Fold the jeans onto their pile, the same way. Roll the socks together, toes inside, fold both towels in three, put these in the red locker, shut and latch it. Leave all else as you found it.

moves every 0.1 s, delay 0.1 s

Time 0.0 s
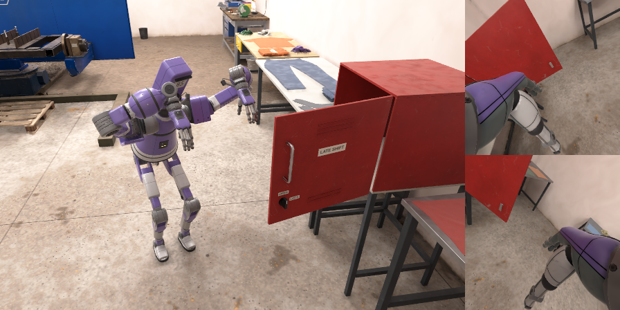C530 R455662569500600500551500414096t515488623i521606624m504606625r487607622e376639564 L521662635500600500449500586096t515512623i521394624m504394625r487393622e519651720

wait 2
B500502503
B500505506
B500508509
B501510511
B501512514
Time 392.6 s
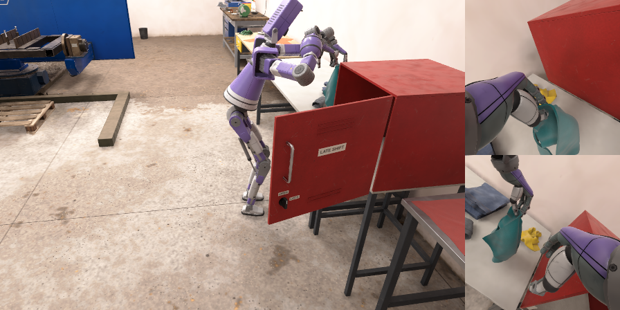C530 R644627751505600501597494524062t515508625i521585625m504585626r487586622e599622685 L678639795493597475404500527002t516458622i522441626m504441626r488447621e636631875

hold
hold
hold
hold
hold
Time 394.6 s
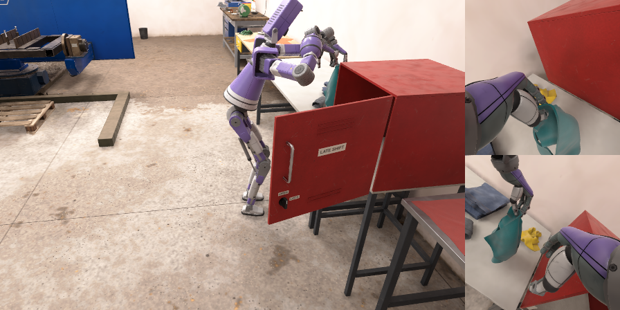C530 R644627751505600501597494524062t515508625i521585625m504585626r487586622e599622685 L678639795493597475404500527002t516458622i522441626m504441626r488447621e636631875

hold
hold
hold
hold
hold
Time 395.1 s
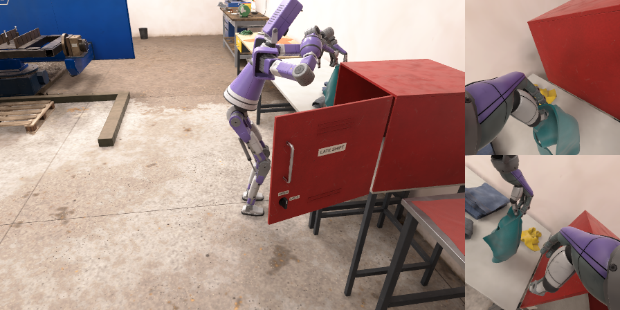C530 R644627751505600501597494524062t515508625i521585625m504585626r487586622e599622685 L678639795493597475404500527002t516458622i522441626m504441626r488447621e636631875

hold
hold
hold
hold
hold
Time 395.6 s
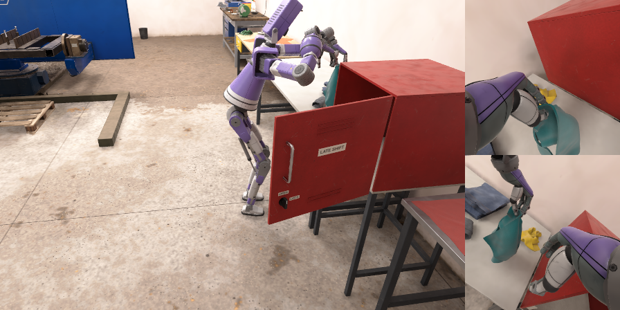C530 R644627751505600501597494524062t515508625i521585625m504585626r487586622e599622685 L678639795493597475404500527002t516458622i522441626m504441626r488447621e636631875

hold
hold
hold
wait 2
L498494501501496500500
L496488502502492500500
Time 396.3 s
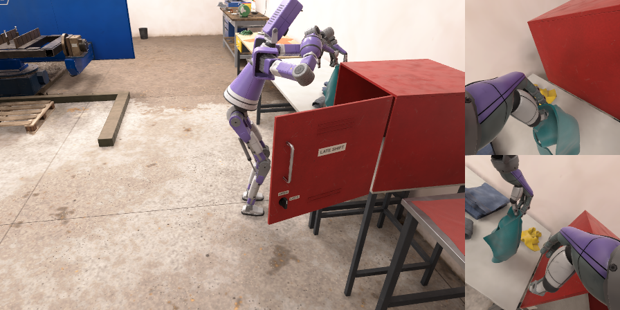C530 R644627751505600501597494524062t515508625i521585625m504585626r487586622e599622685 L678638795493597476403500525002t516458622i522441626m504441626r488447621e636630875

L494483503503488500500
L494480504503485500500
L494479504503484500500e502473493
L494479503504483500500e501467492
L495480504504483500500e499465492
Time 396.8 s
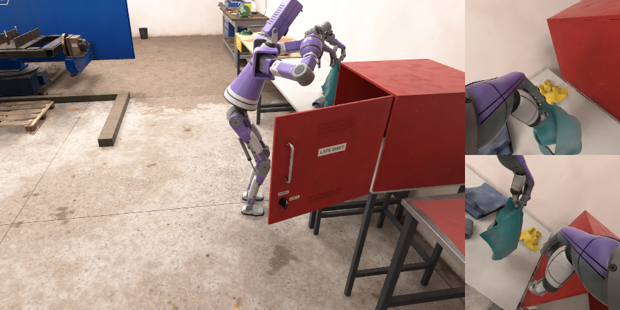C530 R644627751505600501597494524062t515508625i521585625m504585626r487586622e599623685 L675628797499598480400499499002t515458622i522442626m504441626r488447621e637618871

L495482503503484500500e497467493
L496483503503484500500e496469492
L497485504504484500500e495468490
L498487504503484500500e495471490
L499488503502484501500e493473490
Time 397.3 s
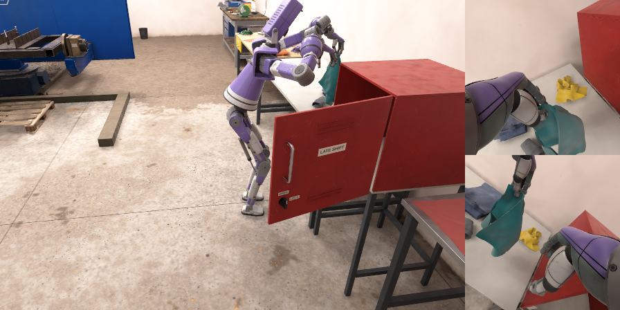C530 R644627751505600501597495524062t515508625i521585625m504585626r487586622e599623685 L673620799504599486405500469002t515458622i522442625m504440626r488447621e635602866

L499488503502484501500e493473487
L499489504502483502500e493476487
L499488503501484502500e492477488
L500489503501484501500e491477487
L500490503502484501500e490478486
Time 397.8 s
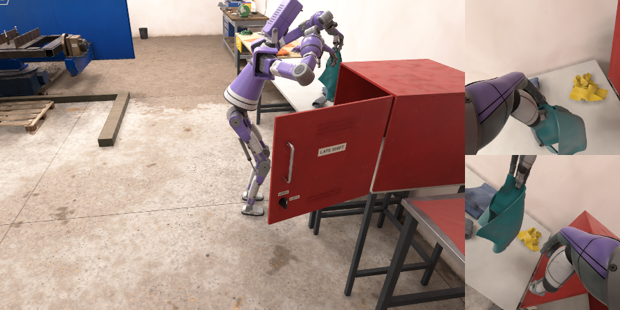C530 R644627751505600501597495524062t515508625i521585625m504585626r487586622e599623685 L673614801505599490419498442002t514458622i522442625m504441626r488447621e631589860

L499489503502484502500e489477484
L499490503502484502500e488477483
L500491503502483501500e486478483
L500492503501483501500e486479482
L500492503501484502500e486481481
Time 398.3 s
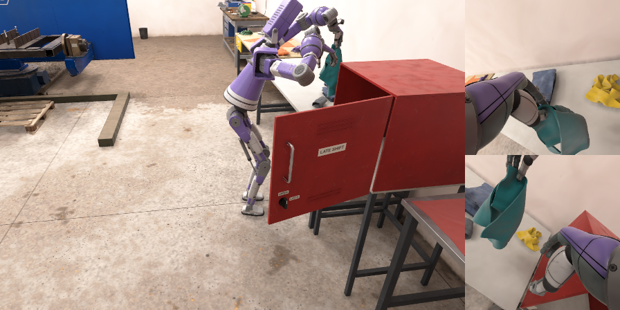C530 R644627751505600501597495524062t515508625i521585625m504585626r487586622e599623685 L673609803504600495440498420002t514458622i522442625m504441626r488447621e624577851

L500492503501484502500e486483480
L500493503502484501500e486485477
L499494502502484501500e487488476
L499495502502483501500e487490474
L500496502501483501500e487492473
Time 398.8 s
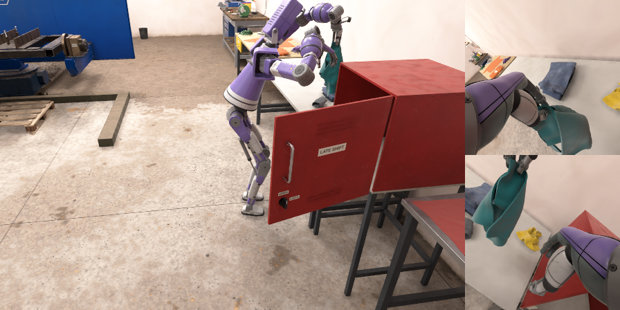C530 R644627751505600501597494524062t515508625i521585625m504585626r487586622e599623685 L672606804502600498467499406002t513458622i522442625m504441626r488447621e617570839

L500497502501485502500e488495472
L500498502501487502500e491498475
L500499501501491501500e494499481
L500499501501495500500
Lt504486494
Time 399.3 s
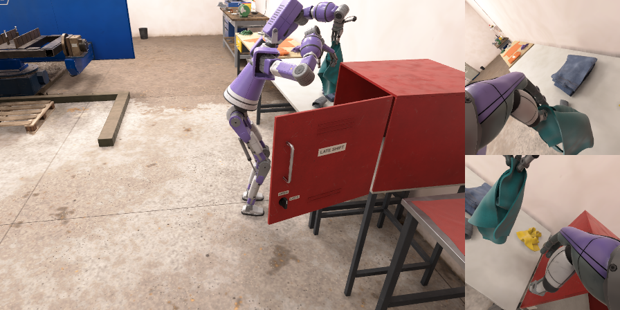C530 R644627751505600501597494524062t515508625i521585625m504585626r487586622e599622685 L672605805500600500486500401001t513458622i522442625m504441626r488447621e613569828

hold
hold
hold
hold
hold
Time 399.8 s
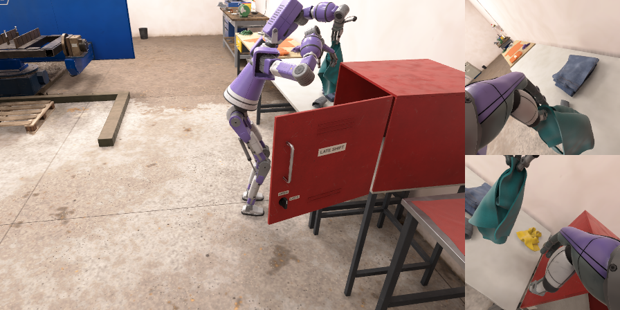C530 R644627751505600501597494524062t515508625i521585625m504585626r487586622e599623685 L672605805500600500487500401001t513458622i522442625m504440626r488447621e613569828

hold
hold
hold
hold
hold
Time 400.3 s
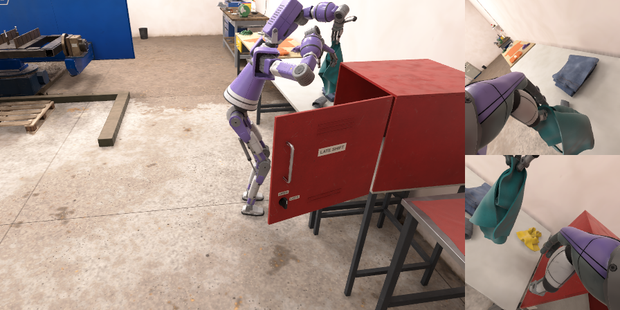C530 R644627751505600501597494524062t515508625i521585625m504585626r487586622e599622685 L672605805500600500487500401001t513458622i522442625m504440626r488447621e613569828

hold
hold
hold
hold
hold
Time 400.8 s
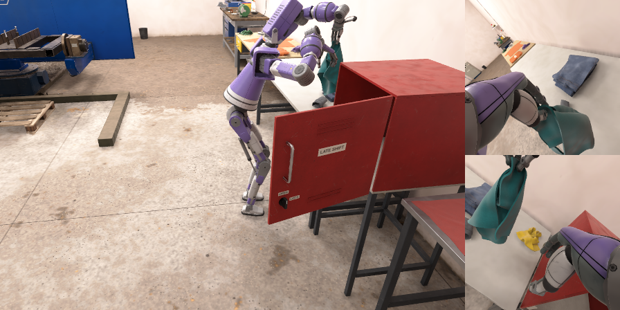C530 R644627751505600501597494524062t515508625i521585625m504585626r487586622e599622685 L672605805500600500487500401001t513458622i522442625m504440626r488447621e613569828

hold
hold
hold
hold
hold
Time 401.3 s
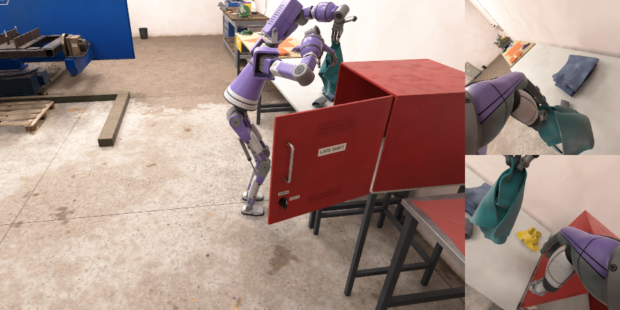C530 R644627751505600501597494524062t515508625i521585625m504585626r487586622e599622685 L672605805500600500487500401001t513458622i522442625m504440626r488447621e613569828

hold
hold
hold
hold
hold
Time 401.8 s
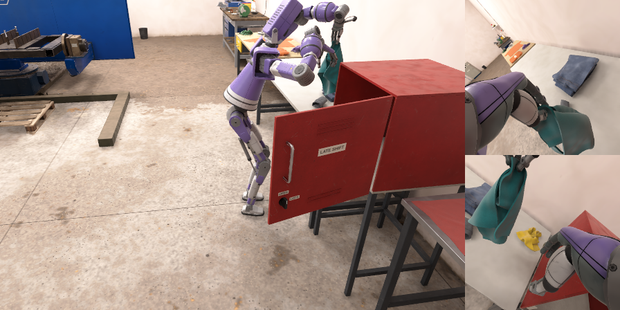C530 R644627751505600501597494524062t515508625i521585625m504585626r487586622e599622685 L672605805500600500487500401001t513458622i522442625m504440626r488447621e613569828

hold
hold
hold
B500502500
B500503500
B499505501
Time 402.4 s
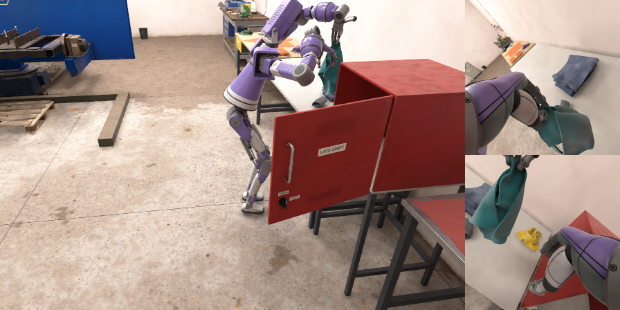C530 R644627752505600502597494524062t515508625i521585625m504585626r487586622e599622686 L672605806500600500487500401001t513458622i522442625m504440626r488447621e613569829

B499506501
B499507501
L500500500 B499508501
B498510501
B498511501
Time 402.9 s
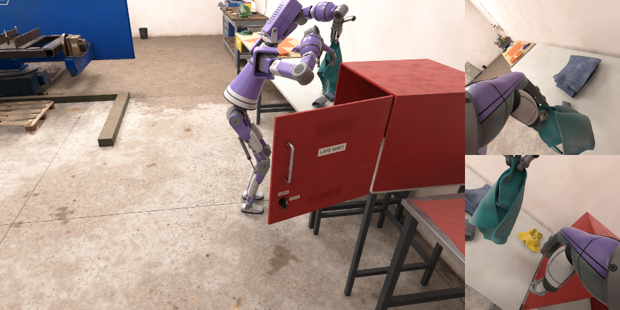C530 R644627756505600502597494525062t515508625i521585625m504585626r487586622e599623690 L672605810500600500487500401001t513458622i522442625m504440626r488447621e612569833

B498513501
B498514502
B498515502
B498517502
B498518502
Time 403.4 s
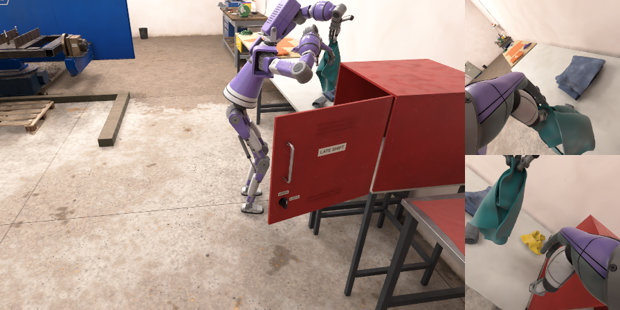C530 R643627765505600502597494525062t515508625i521585625m504585626r487586622e599623698 L671605819500600500488500401001t513458622i522442625m504440626r488447621e611569841

B497519502
B497521502
B497522502
B497523503
B497524503
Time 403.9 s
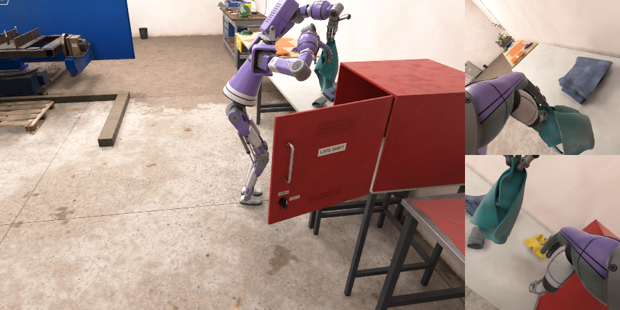C530 R642627777505600502596494526062t515508625i521585625m504585626r487586622e599622710 L670605831500600500488500401001t513458622i522442625m504440626r488447621e610569853

B496525503
B496526503
B496528503
B496528503
B496529503
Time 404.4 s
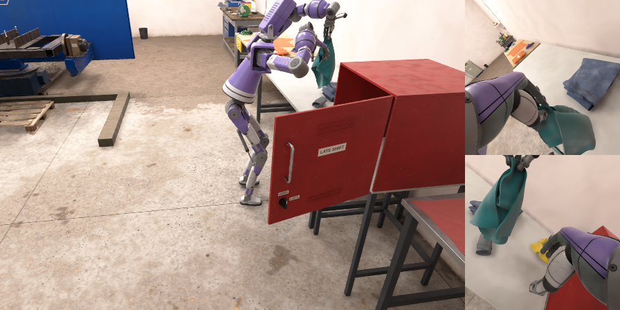C530 R641627792505600502596494527062t515508625i521585625m504585626r487586622e598622725 L668605847500600500490500401001t513458622i522442625m504440626r488447621e608569868

B496531503
B495532503
B495532504
B495533504
B495534504
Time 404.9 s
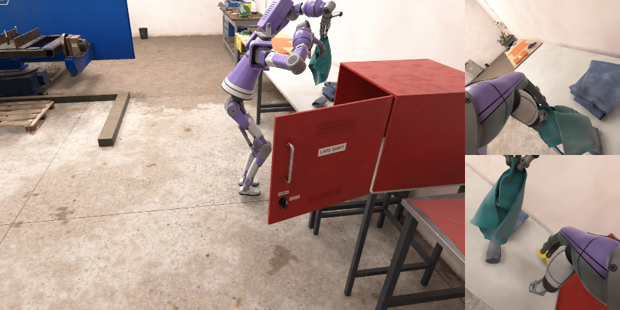C530 R640627811505600502596494528062t515508625i521585625m504585626r487586622e598622743 L666605866500600500491500400001t513458622i522442625m504440626r488447621e605569886

B495535504
B495536504
B495536504
B495538504
B495537504
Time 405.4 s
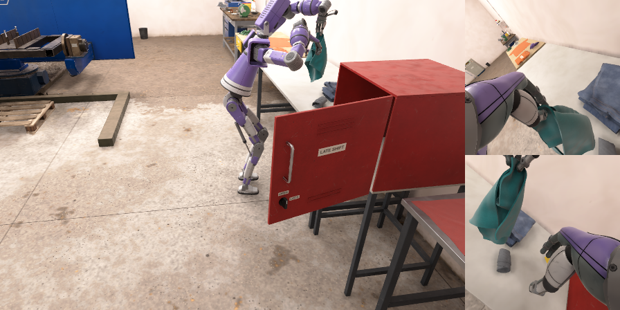C530 R638627832505600502595494530062t515508625i521585625m504585626r487586622e597623763 L663605887500600500492500400001t513458622i522442625m504440626r488447621e602569906

B495538504
B494538504
B494540505
B494540505
B494541505
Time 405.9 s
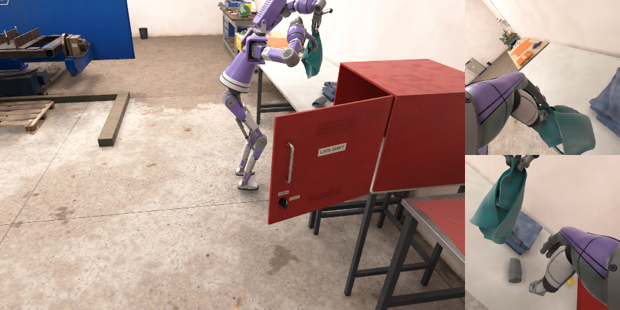C530 R635627854505600502595494531062t515508625i521585625m504585626r487586622e595622785 L659605910500600500494500400001t513458622i522442625m504440626r488447621e598569928

B494541504
B494541504
B494541504
B494541505
B494542505
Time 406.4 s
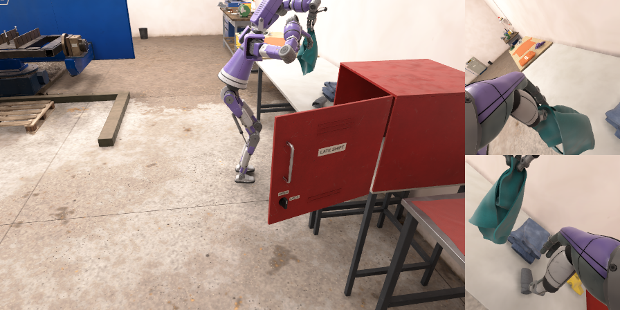C530 R632627878505600502594494533062t515508625i521585625m504585626r487586622e593622808 L655605934500600500496500400001t513458622i522442625m504440626r488447621e594569952

B494542505
B494542505
B494542505
B494542504
B494542504
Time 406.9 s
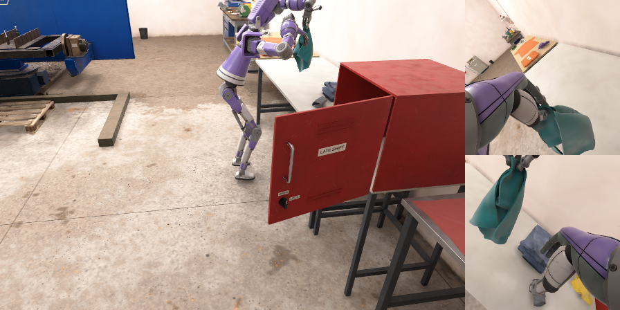C530 R628627902505600502594494535062t515508625i521585625m504585626r487586622e591623831 L651605958500600500498500400001t513458622i522442625m504440626r488447621e589569975

B494542505
Lm501508497 B494542505
B494542505
B494541504
Lr500501500 B494542505
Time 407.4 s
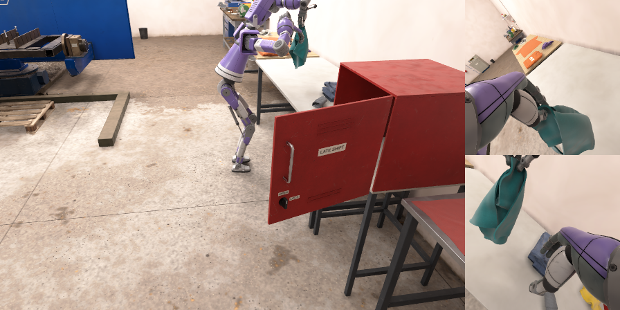C530 R624627926505600502593494536062t515508625i521585625m504585626r487586622e588622855 L646605983500600500499500400001t513458622i522442625m505441626r488447621e584569998

Lm500508496 B494541505
B494540505
B495540504
B495541504
B494539504
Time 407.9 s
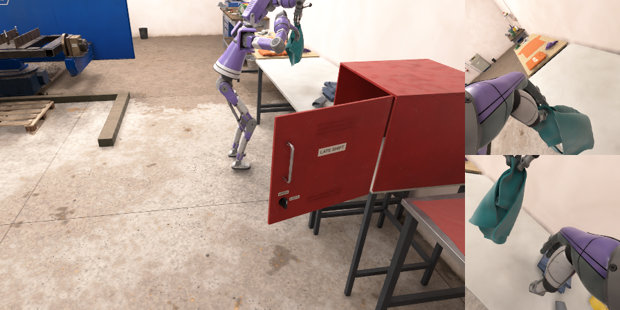C530 R620627949505600502592494538062t515508625i521585625m504585626r487586622e585622877 L641605999500600500501500400001t513458622i522442625m504441626r488448621e578569999

B494538504
B494538504
B495537504
B495536504
B495536504
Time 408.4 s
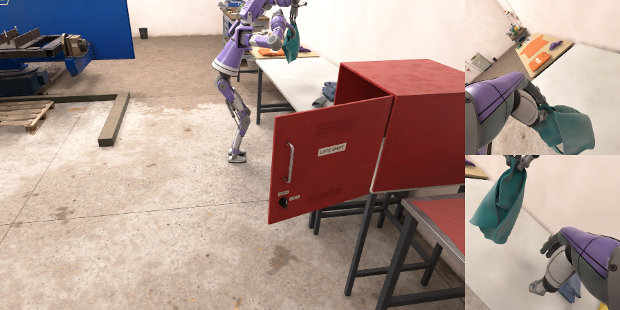C530 R616627971505600502592494539062t515508625i521585625m504585626r487586622e582622898 L635605999500600500502500400001t513458622i522442625m504441626r488448621e573569999

B495535504
B495535504
B495534504
B495533504
B496531504
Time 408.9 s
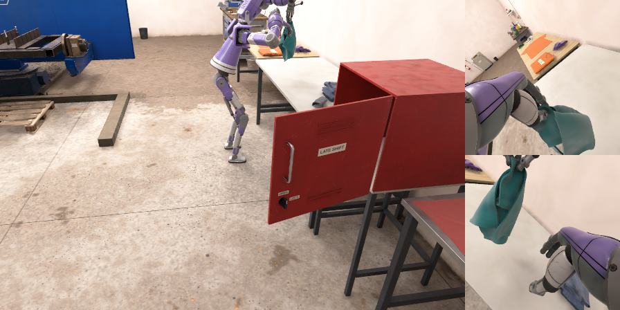C530 R611627990505600502591494540062t515508625i521585625m504585626r487586622e579622917 L630605999500600500504500400001t513458622i522442625m504441626r488448621e568569999

B496531503
B496530503
B496529503
B496528504
B496527503
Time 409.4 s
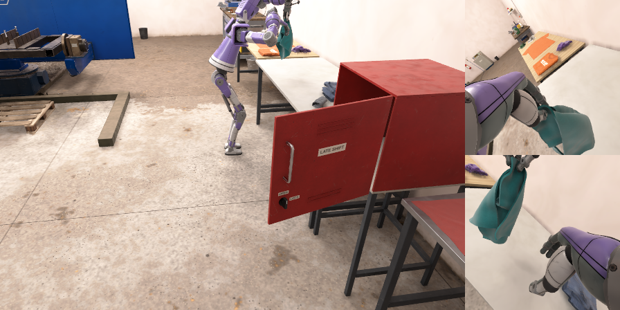C530 R608627999505600502591494542062t515508625i521585625m504585626r487586622e576622933 L626605999500600500505500400001t513458622i522442625m504441626r488448621e563569999

B496526503
B496525503
B497523503
B497522502
B497521502
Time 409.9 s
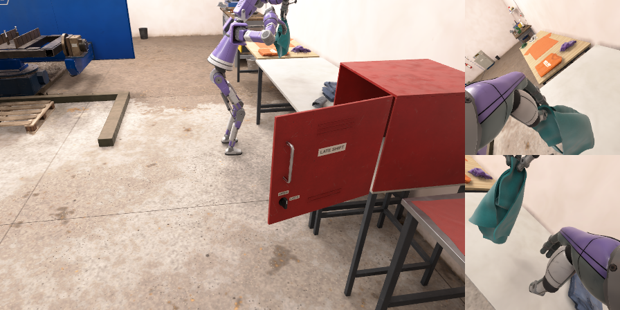C530 R604627999505600502590494543062t515508625i521585625m504585626r487586622e573622947 L622605999500600500506500400001t513458622i522443625m504441626r488448621e559569999

B497520502
B497518502
B497517502
B498516502
B498515502
